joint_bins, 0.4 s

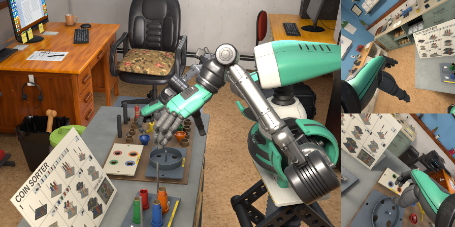R joints 105 65 -88 127 65 -86 76, 464 -200 197, -1 1 -100, 98 -22 -1, 35, tips 15 22 124, 24 72 125, 6 72 125, -10 40 66, -21 39 59. L joints 140 64 -81 97 -92 110 -136, 425 330 480, 0 -1 -100, -96 -26 0, 96, tips 15 12 123, 21 -106 124, 4 -106 125, -13 -107 122, -28 -104 102. Torso joints 268. Base. Camera 548 1185 977, -10 -89 -45, -99 11 1

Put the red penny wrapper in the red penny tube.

117 180 134 117 131 157 74 93 128 128 128 128 128 128 128 128 128 128 128 128 128 128 128 128 128 128 128 128 128 128 255 128 128 128 128 128 128 128 128 128 128 128 128 128 128 128 128 128 128 128
